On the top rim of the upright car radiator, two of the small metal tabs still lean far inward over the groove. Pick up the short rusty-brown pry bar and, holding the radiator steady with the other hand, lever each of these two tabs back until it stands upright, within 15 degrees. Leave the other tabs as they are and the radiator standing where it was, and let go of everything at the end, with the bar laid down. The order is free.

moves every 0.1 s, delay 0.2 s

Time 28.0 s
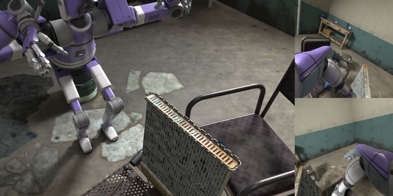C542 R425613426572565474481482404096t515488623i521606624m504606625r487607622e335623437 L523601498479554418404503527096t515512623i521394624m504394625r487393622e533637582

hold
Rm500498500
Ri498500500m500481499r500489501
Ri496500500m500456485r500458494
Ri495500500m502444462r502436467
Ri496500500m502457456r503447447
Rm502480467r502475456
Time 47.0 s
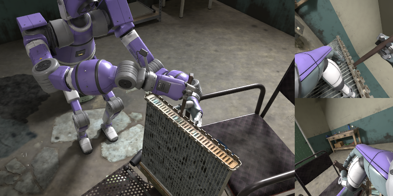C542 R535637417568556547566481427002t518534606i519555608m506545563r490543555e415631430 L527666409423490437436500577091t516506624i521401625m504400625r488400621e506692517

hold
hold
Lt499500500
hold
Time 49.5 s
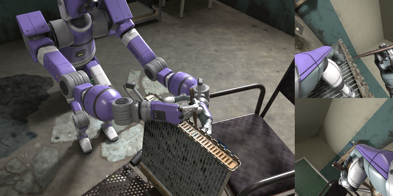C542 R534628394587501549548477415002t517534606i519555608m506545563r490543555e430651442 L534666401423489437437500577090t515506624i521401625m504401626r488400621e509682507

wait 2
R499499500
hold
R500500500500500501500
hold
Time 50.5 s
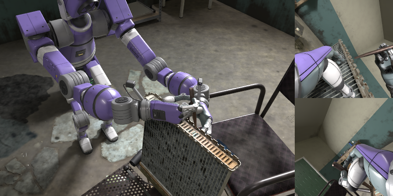C542 R534628394587501549548477415002t517534606i519555608m506545563r490543555e429651441 L534666401423489437437500577090t515506624i521401625m504401626r488400621e509683507

R499506500508499498500 L498500499
R499507500506499499500 L498500499
R499509500 L498500498
R501508501 L498500498
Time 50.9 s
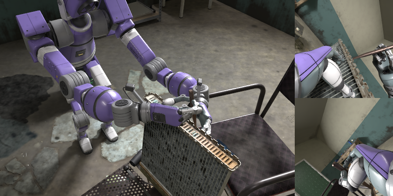C542 R534630394586494550549485414002t517534606i519555608m506545563r490543555e429653442 L533666401423489437437500577090t515506624i521401625m504401626r488400621e509683507

R504504503e500499499 L498500499
R505501504e500497499
R503500502e500498500
R502502502e502501502 L499500499m500500499
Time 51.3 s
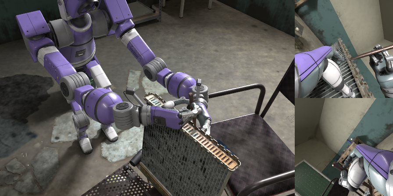C542 R535632394586494550549486414002t517534606i519555608m506545563r490543555e429653442 L533666400423489437436500577090t515506624i521401625m504401626r488400621e508683507

R501504501i506476477e503503504 Lt499500500
R499505500e504504505
R498503500e504504504
R499503500
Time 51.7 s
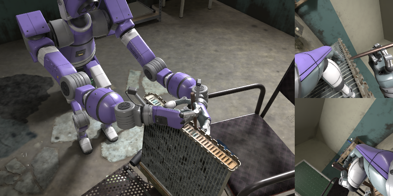C542 R536633395586494550549486414002t517534606i519555608m506545563r490543555e430654443 L533667400423489437436500577090t515506624i521401625m504401625r488400621e508683507

R500503499 L499501499500499501500m500500501
hold
hold
R503502501498501503500 L500500499
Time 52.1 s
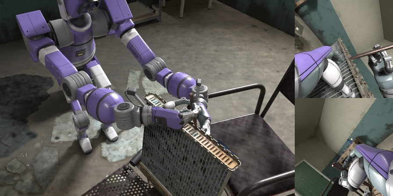C542 R535633395586494550549485414002t517534606i519555608m506545563r490543555e431655444 L533666400423489437436499577090t515506624i521401625m504400625r488400621e508683507

R506501503496502506500
R507501504494502508500e495496494
R507501505494502508500e494494492
R507501505493502509500e494493493
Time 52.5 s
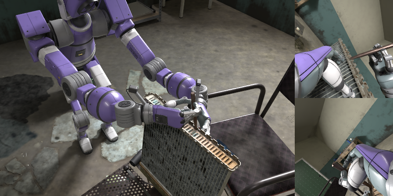C542 R537633396587501549548485414002t517534606i519555608m506545563r490543555e430653443 L533667400424489436436499577090t515506624i521401625m504401625r488400621e508683507

R508501507492503510500e495492494
R509502507492503509500e496490494 L499500499
R509503507492502508500e498488496 Lt500499500
R508504508493501507500t501515493i506476477e500491498 Lt500499500
